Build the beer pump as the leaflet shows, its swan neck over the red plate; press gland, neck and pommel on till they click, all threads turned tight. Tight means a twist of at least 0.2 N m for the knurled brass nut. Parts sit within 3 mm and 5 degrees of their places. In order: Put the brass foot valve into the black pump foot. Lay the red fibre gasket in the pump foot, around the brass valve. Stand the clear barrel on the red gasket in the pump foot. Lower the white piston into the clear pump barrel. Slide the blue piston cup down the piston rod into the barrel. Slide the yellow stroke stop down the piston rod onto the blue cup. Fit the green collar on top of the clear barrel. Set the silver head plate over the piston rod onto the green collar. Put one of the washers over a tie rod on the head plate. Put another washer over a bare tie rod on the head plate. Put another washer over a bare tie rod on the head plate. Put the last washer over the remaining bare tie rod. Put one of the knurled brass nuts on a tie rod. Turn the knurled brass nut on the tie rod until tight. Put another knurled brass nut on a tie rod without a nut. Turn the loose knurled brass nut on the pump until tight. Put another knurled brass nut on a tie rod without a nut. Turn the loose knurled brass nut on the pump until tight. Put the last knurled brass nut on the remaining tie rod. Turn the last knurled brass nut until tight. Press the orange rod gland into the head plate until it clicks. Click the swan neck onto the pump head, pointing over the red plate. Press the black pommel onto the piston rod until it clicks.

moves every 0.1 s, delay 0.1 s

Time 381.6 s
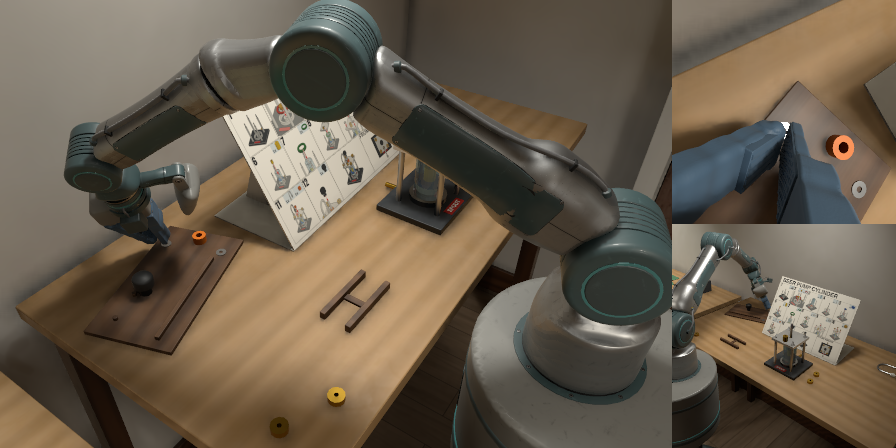C539 R423667451508590543598485514002e499565403

R500506506
R501504502
hold
hold
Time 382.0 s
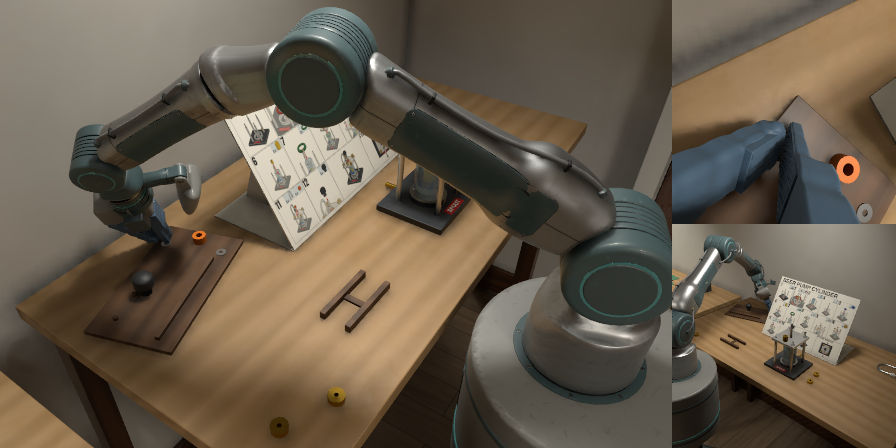C539 R422669454508590543598485514002e499567404

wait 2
R502499500
R500500495499499500500
R496500488496497499500
R492500480494496498500
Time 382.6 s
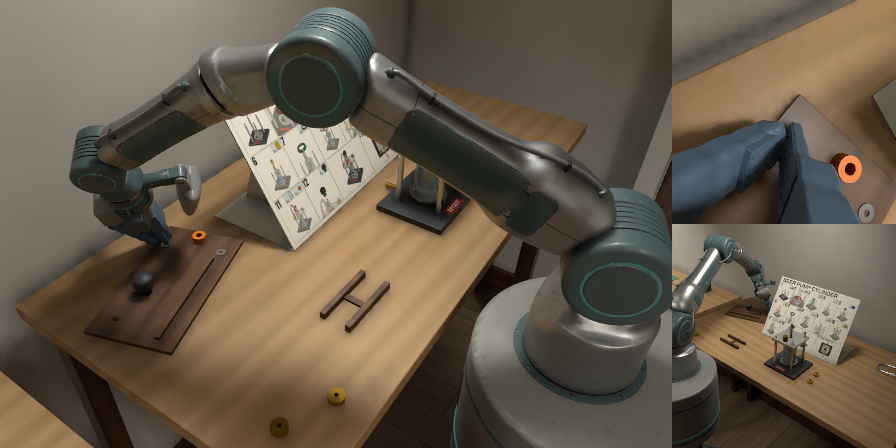C539 R421670452508591541597484516002e498567403

R491499476493496498500
R491499474492499499500
R491499474490503499500
R492499476490508498500
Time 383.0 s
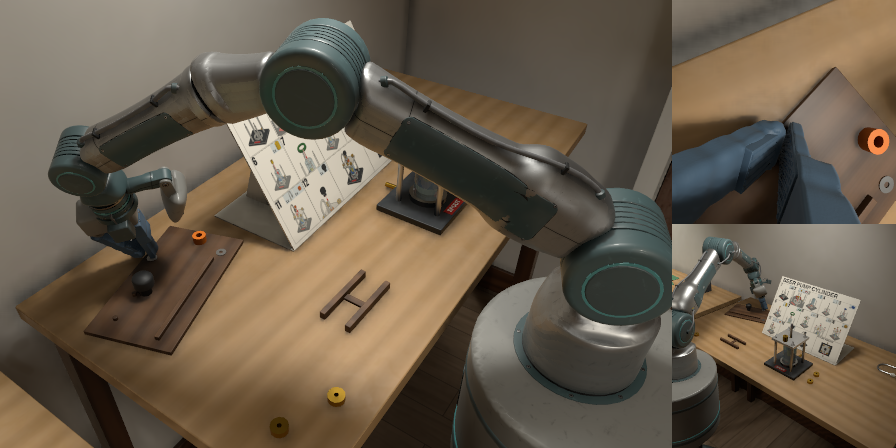C539 R417670441509595530597484519002e496570401

R494499478492511499500
R496500480494513500500
R498500482496514500500
R497500483497511499500
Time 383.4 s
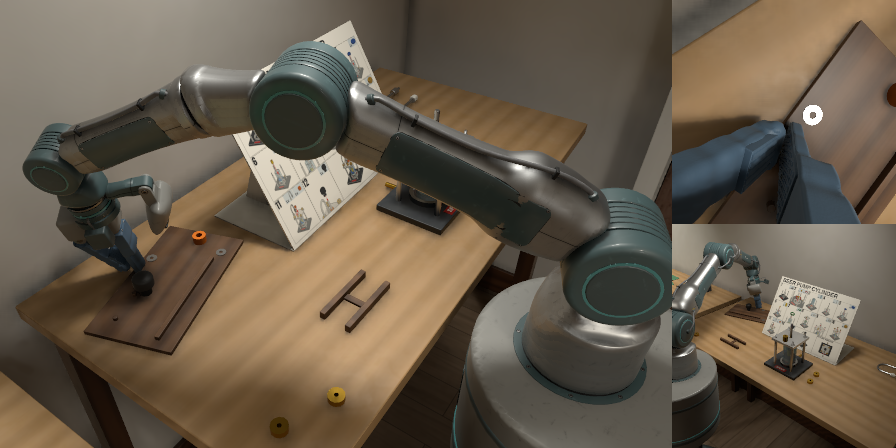C539 R414670433515597519599484503002e493576400

R496499480
R495499477499500500500
R494499475500496501500
R494500474500495500500
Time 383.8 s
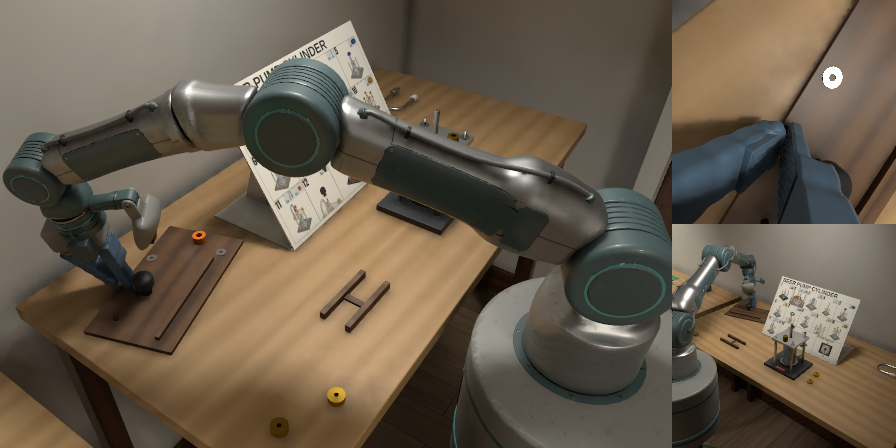C539 R412670423516597518599484501002e491579396

R494500474
R494499474
R496497477499502501500
R497496480500506501500
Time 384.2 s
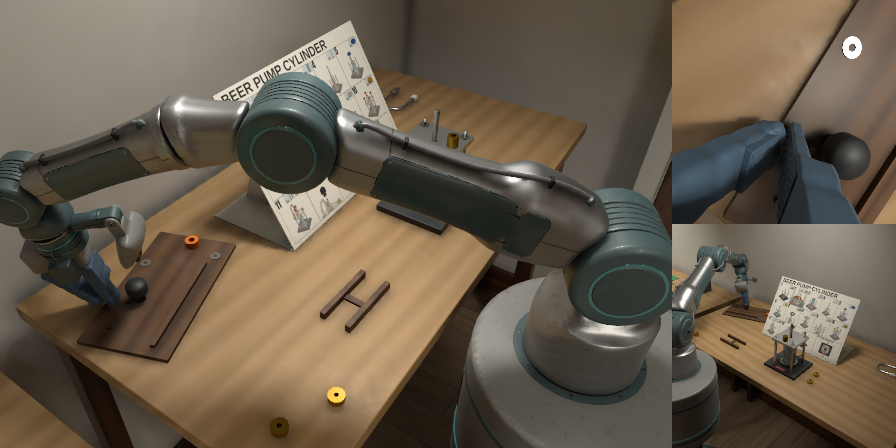C539 R409670414516597518598483503002e490580392

R499495485500510500500
R500497488500513500500
R500498491499516500500
R501500492499516500500
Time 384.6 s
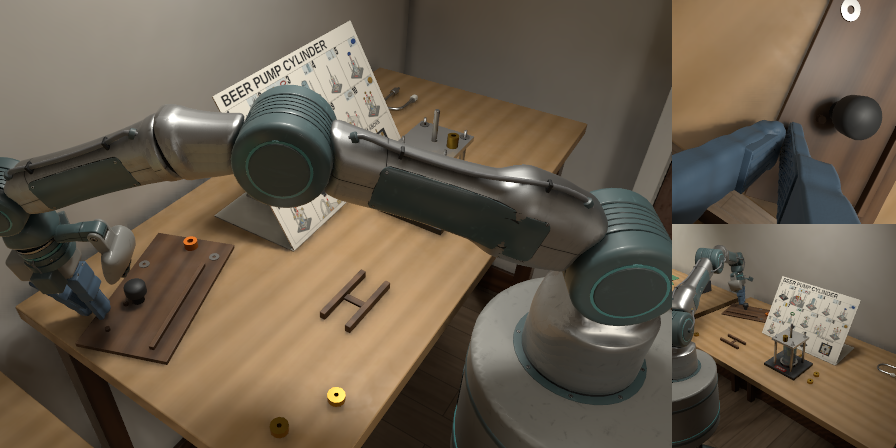C539 R408669407519597515597484485002e488584389

R502500494500513500500
R500500495500509501500
R497499495500505500500
R497500496500502500500
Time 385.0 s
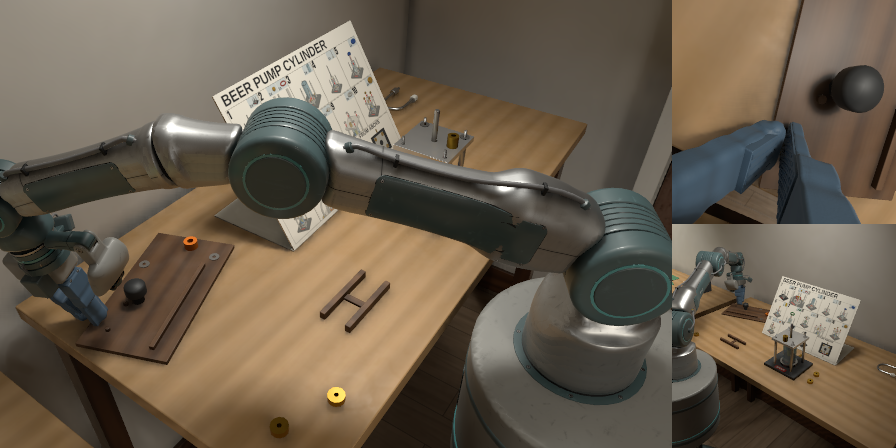C539 R407670405521597512594484471002e487589389

hold
hold
hold
hold
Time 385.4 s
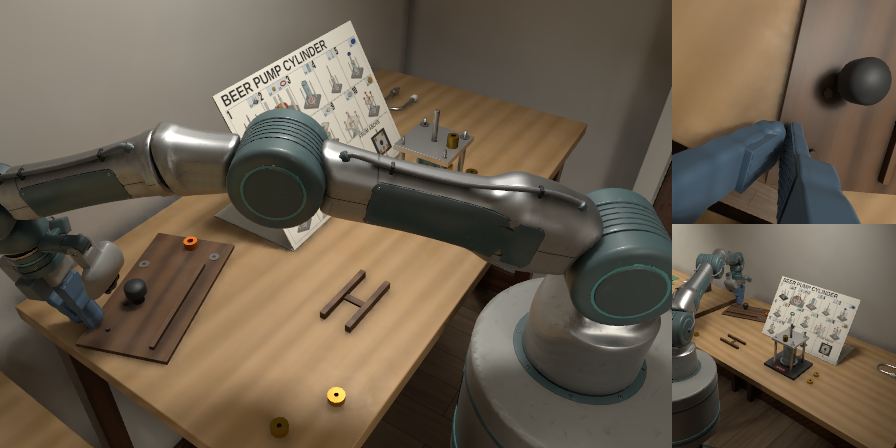C539 R406670404521597512594484471002e486590389

hold
R502500500
R502501500
R502502500
R502502502
R503502505
R504502508
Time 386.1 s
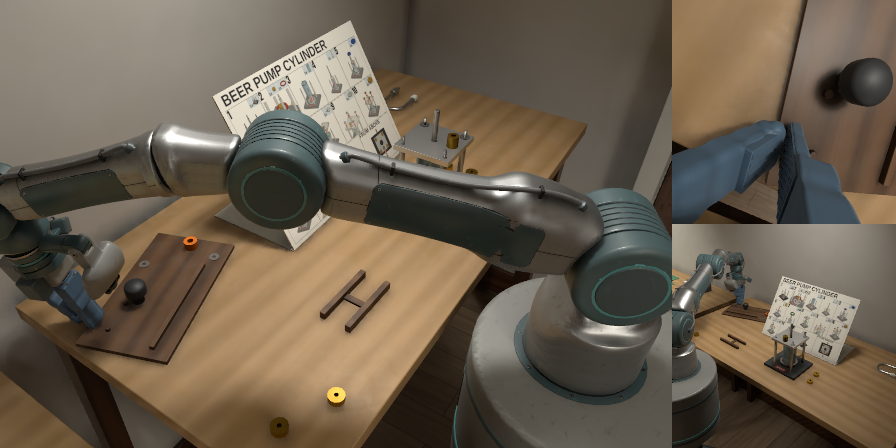C539 R406670405520597512594484471002e486590389

R505502509
R506502509
R506501508
R506501508
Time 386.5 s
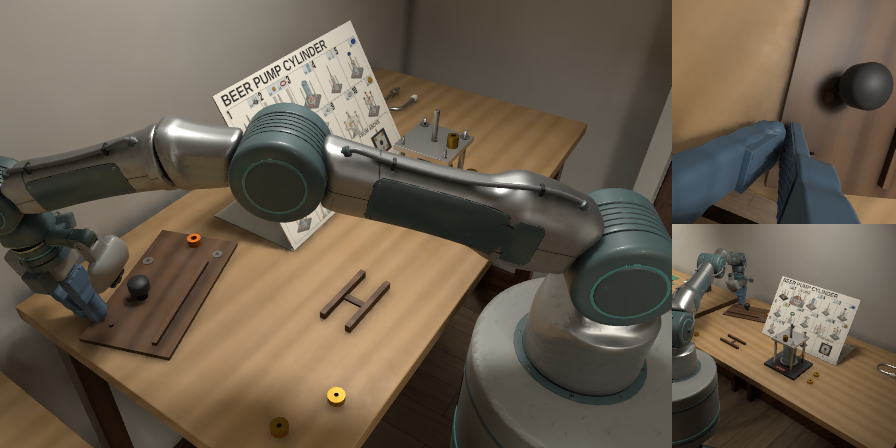C539 R407670408520597511594484471002e487588391

R505501508
R505502507
R504501505
hold
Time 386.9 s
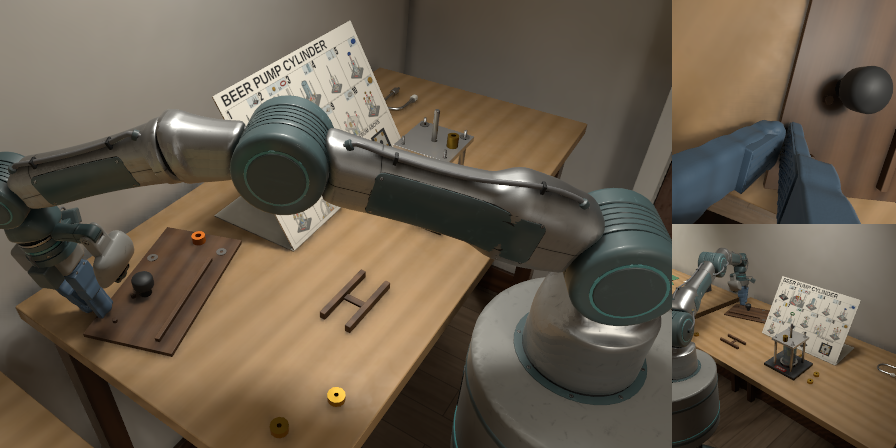C539 R408670410520597511594484471002e487587392

hold
hold
R504489504500497500500
R506478509500493500500
R510466519501485501500
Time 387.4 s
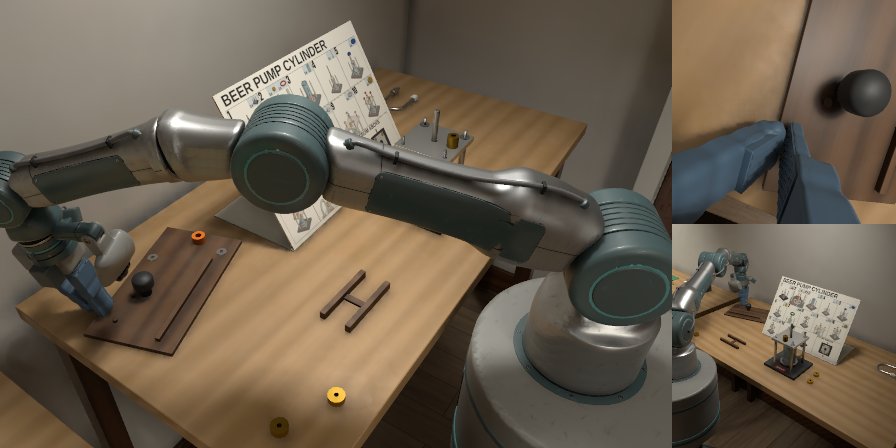C539 R409668412520597512595484473002e489583392

R515463528501476500500
R519470536501469500500
R520484541502466499500
R518503537502468498500
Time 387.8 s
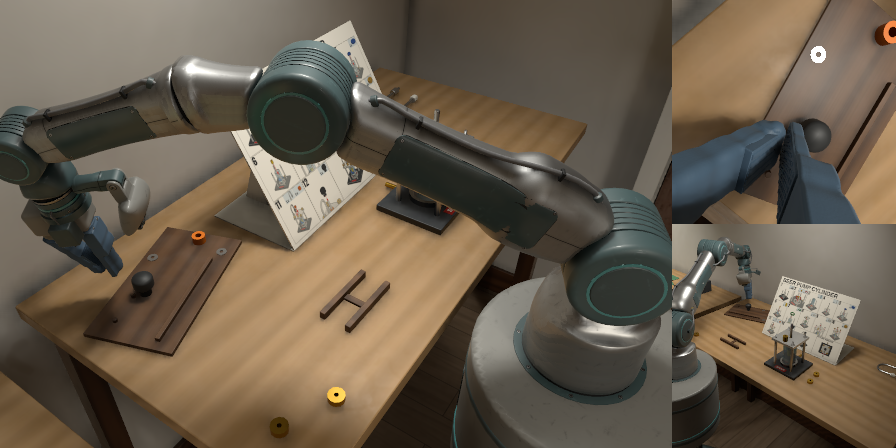C539 R415656424514597519598484509002e497566396

R515517531502473498500
R511524522502481499500
R508520516502487499500
R505512507502493499500
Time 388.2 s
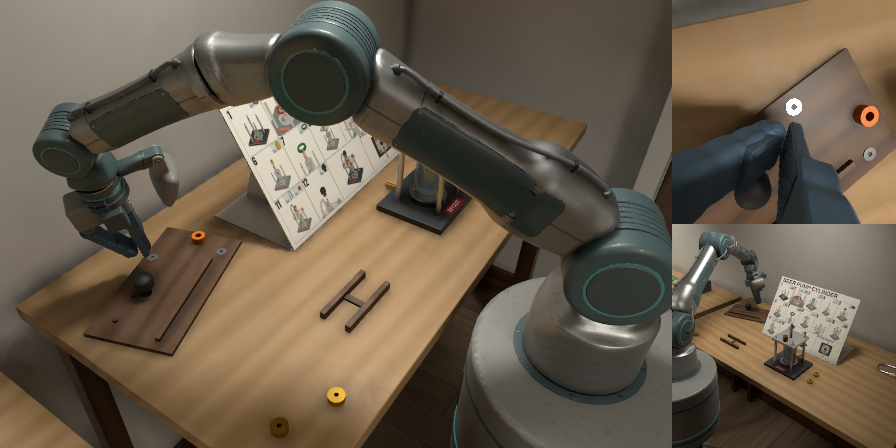C539 R420663436508596526589481542002e499563400

R503504502
hold
hold
R499500506499500501500
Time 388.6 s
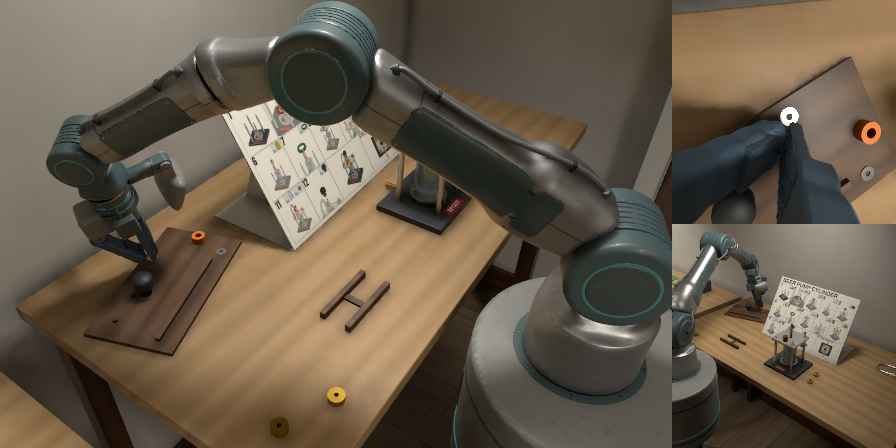C539 R420666437508596527587480545002e499564400

R497503512499500502500
R496505516499500502500
R496505515499500502500
R497506510
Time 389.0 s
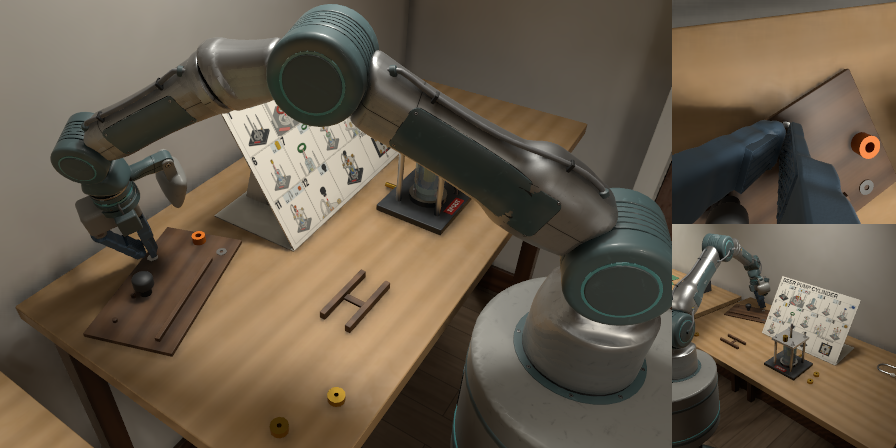C539 R418667442506596526587482546002e498567403

R499506505
R501503502500499501500
hold
hold
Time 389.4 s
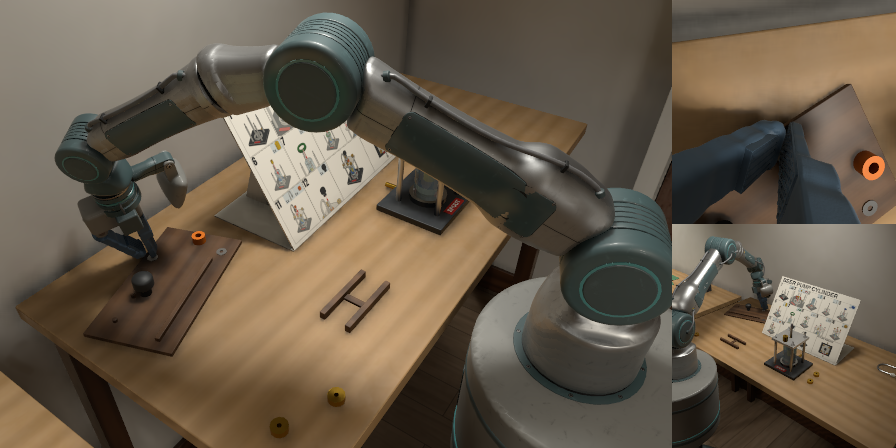C539 R418670444505597525587483546002e498568404

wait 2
R501499500
R501500498500501500500
R499501493
R497501487500502500500
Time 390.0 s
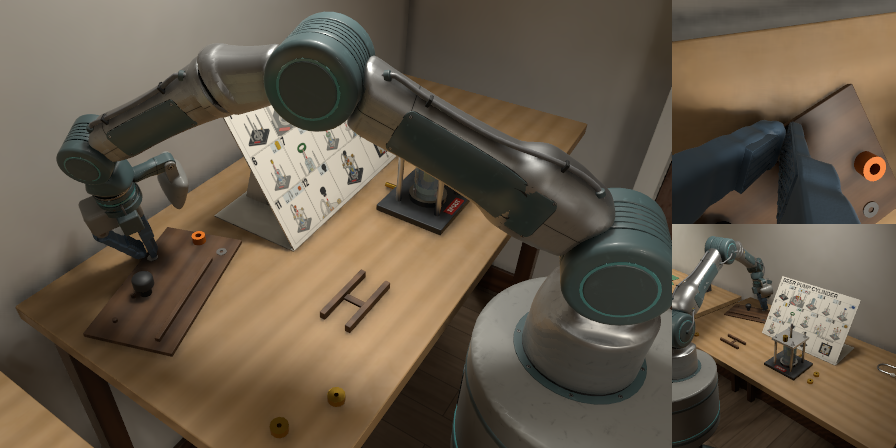C539 R417670443505597525587483546002e498568404

R495501484500503500500
R495501483499503500500
R495501483499504500500
R496500483499506500500
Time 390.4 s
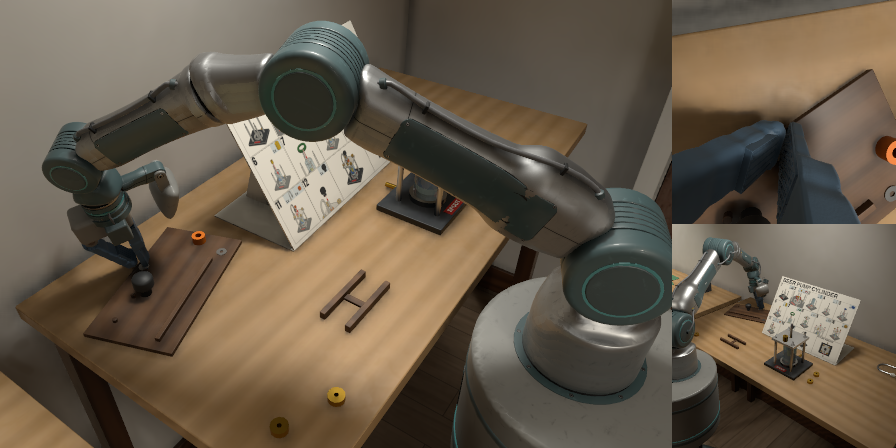C539 R415670437507597525589483542002e496570401

R497500482499509500500
R497500482498512500500
R497500483498513500500
R497499484499512500500
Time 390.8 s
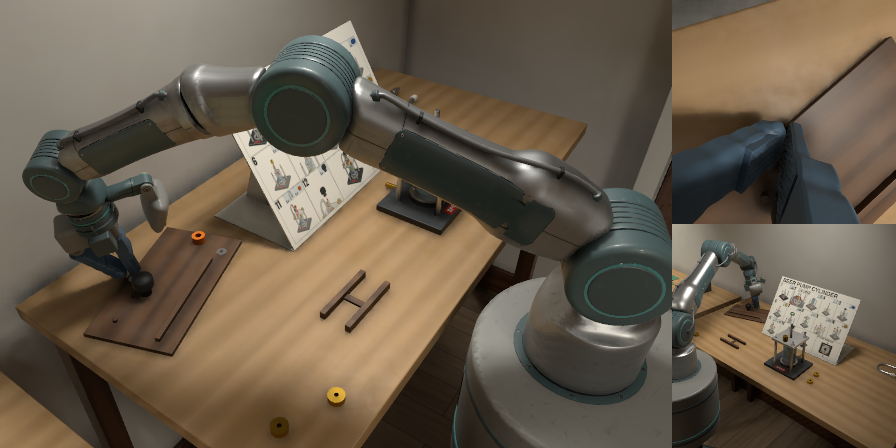C539 R413670430511597522595484527002e494574398

R498499483499509500500
R497499482500506500500
R497499483500505500500
R497499483500505500500
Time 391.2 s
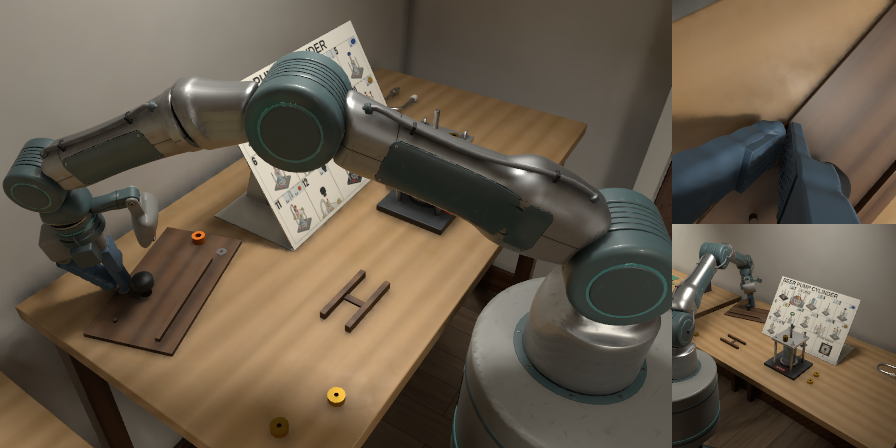C539 R411670422513597520597483517002e492577395

R497499483500504500500
R498499483500503500500
R498499483500503501500
R498499483500504500500
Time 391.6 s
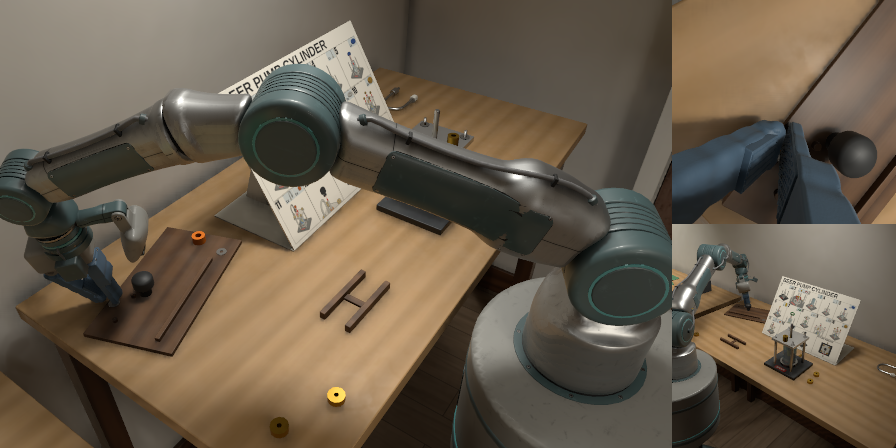C539 R410670415514597520598483512002e491578391

R498499483499505500500
R498499485499507500500
R500499487500511501500
R500499489500514501500
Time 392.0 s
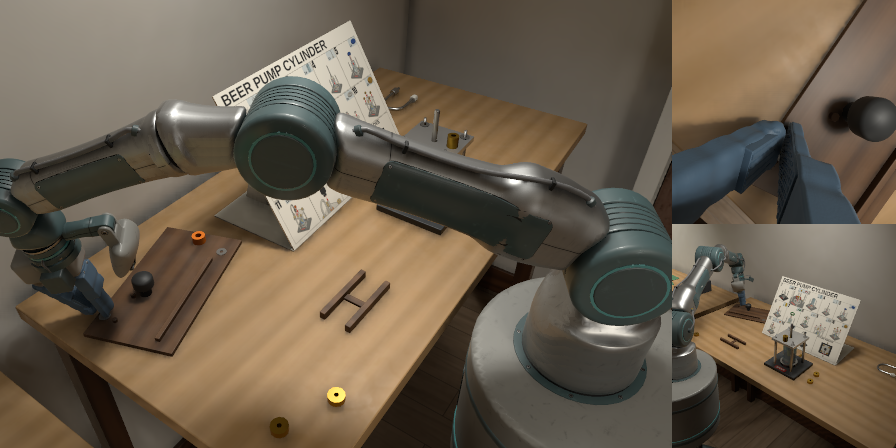C539 R408670409516597518599483501002e489581389

R501499490500516500500
R501499491500516500500
R501499493500515500500
R501500495499513500500
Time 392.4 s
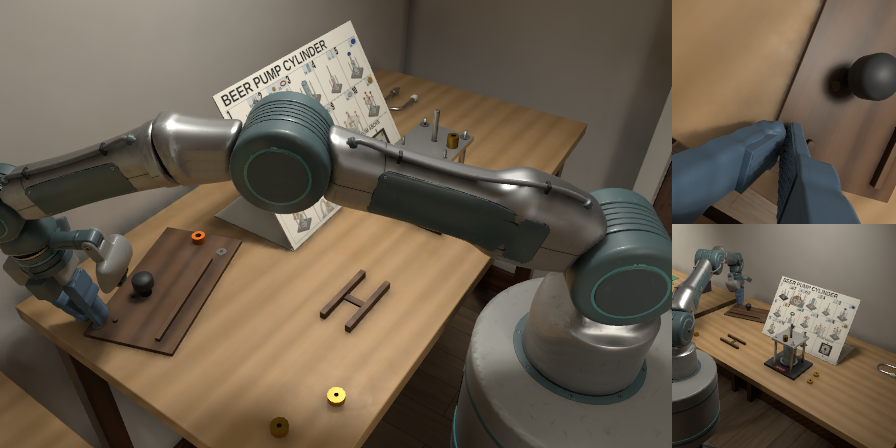C539 R408670405520597514596483479002e488585388

R499500496499508500500
R497500496500504500500
R497500497
hold
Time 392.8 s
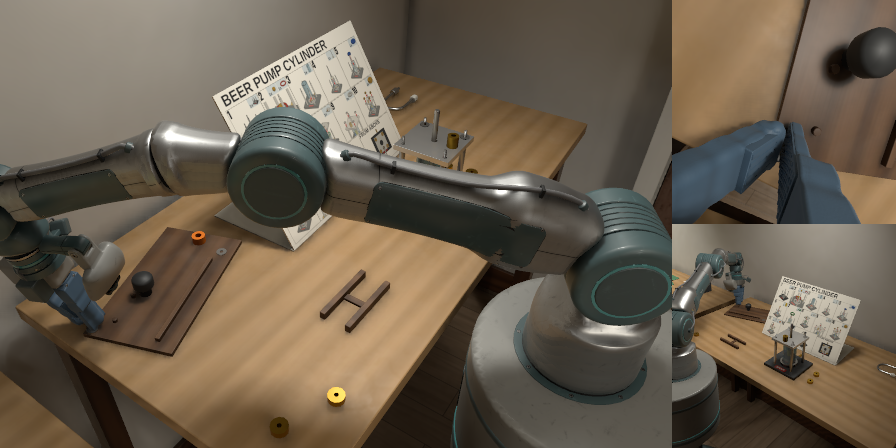C539 R407670403521597512594483471002e486590388

hold
R500499499
R499499498
R498499498
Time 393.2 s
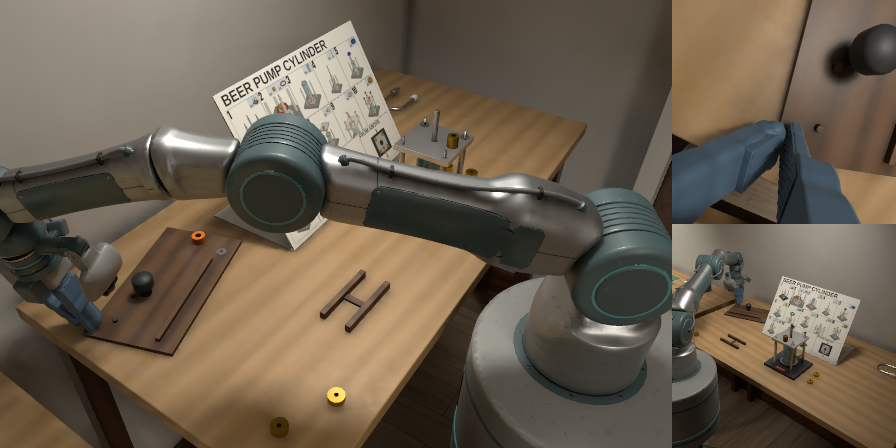C539 R406670403521597512594483471002e486592388

R498499498
hold
hold
hold
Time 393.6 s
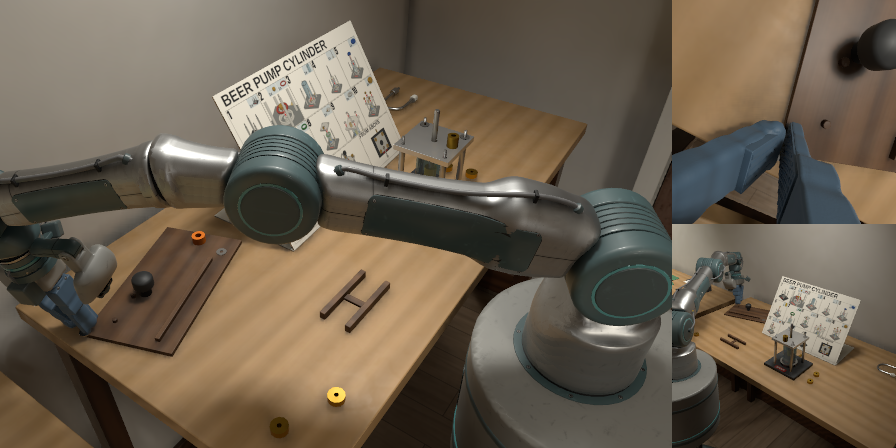C539 R405670402521597512594483471002e485594387

R502496500
R502492500500501501505
R501490498499508503500
R501490495497516504512
R501492492496525505500
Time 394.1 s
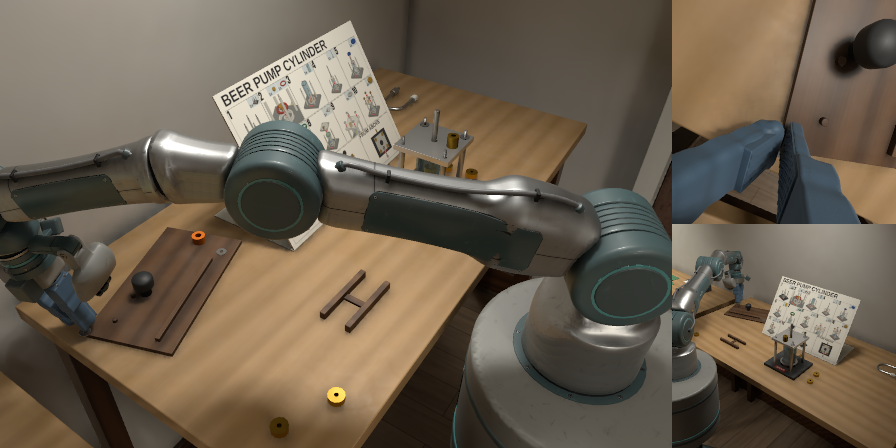C539 R404668401519598509592485464009e486591388

R500493490494531506507
R499495488493534506500
R499498489493534505500
R500500491494528503500
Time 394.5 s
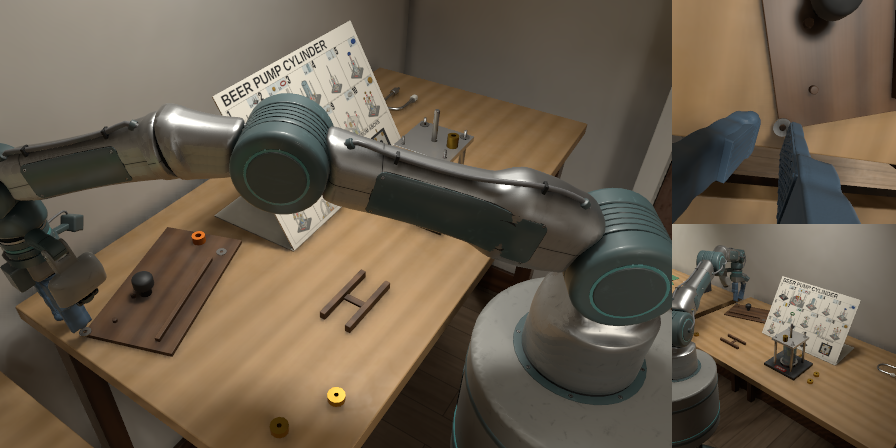C539 R404666397513599494569487429021e489583391

R500499494495520502500
R501499496496511501500
hold
hold
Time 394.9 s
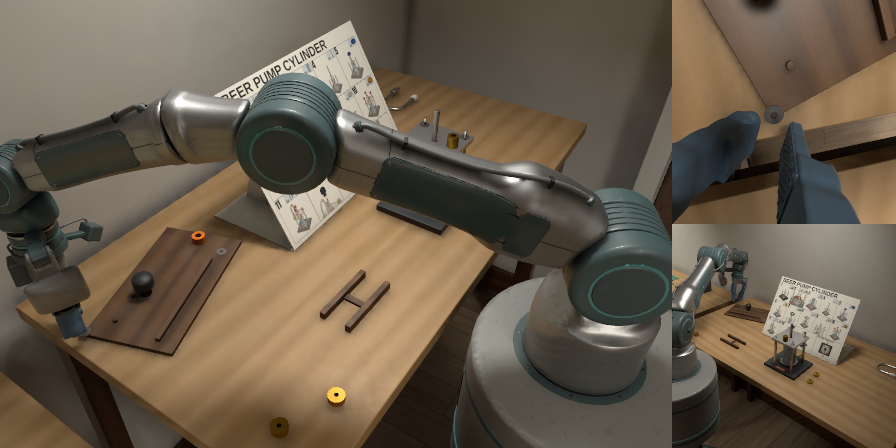C539 R403667395508599485549483414021e490580393

hold
R501502500
R501506500
R502509500
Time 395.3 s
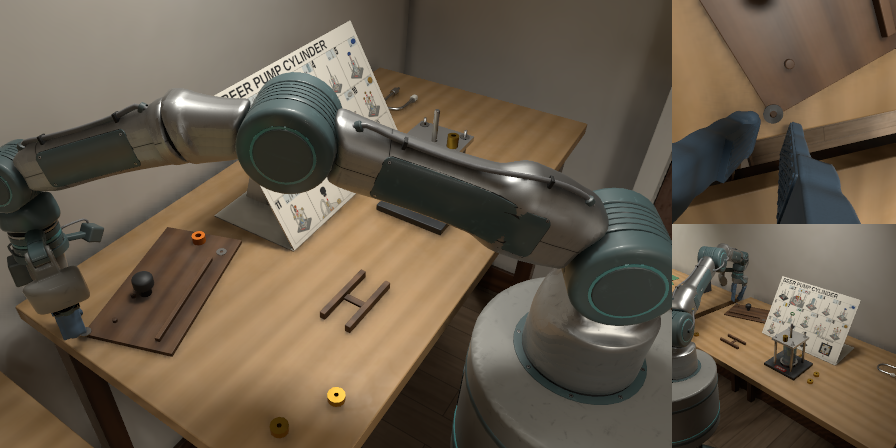C539 R403668395508599485549483415021e489581393

R502509500
R503508501
R504506501
R503504501501500500500
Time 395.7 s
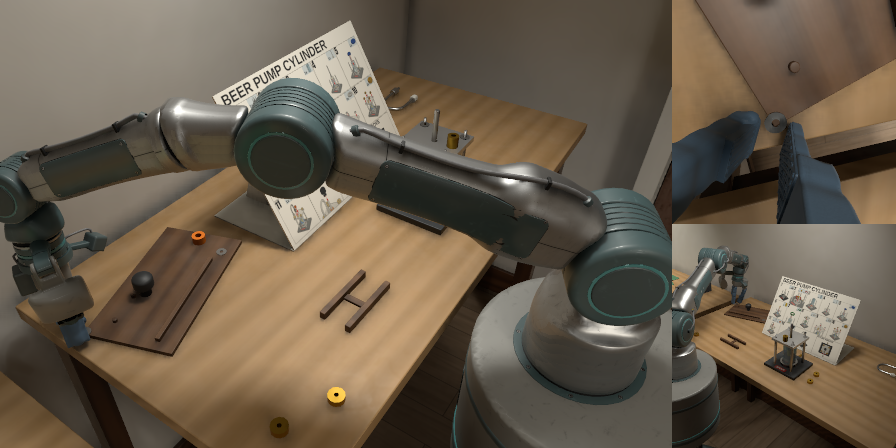C539 R403672395508599485549483415021e489582393

R502503501
R502502500
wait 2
R502500500500500500493
hold
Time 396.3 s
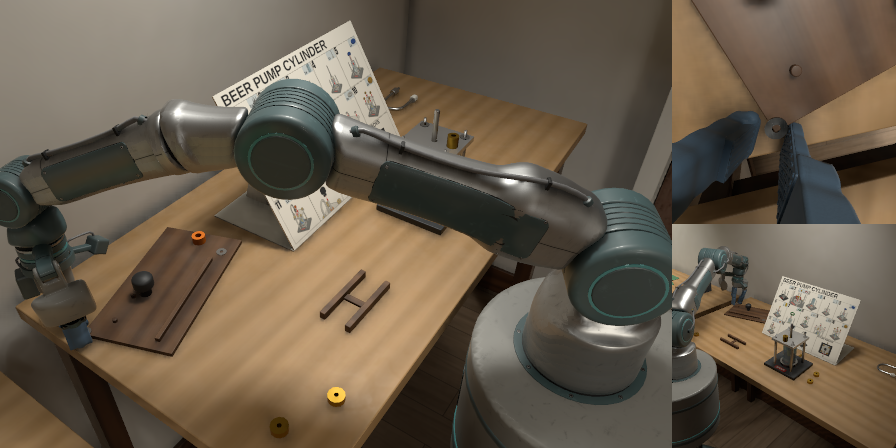C539 R403673395508599486549484415021e489583393

hold
hold
hold
R502500500500500500497
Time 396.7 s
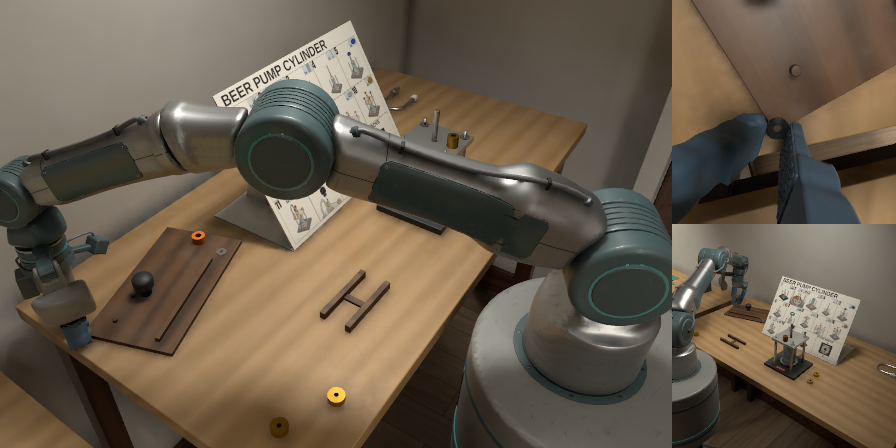C539 R403673395508599486549484415016e489583393

hold
hold
R505489502500499500500
R510477505500498500500
R521467512500495501500
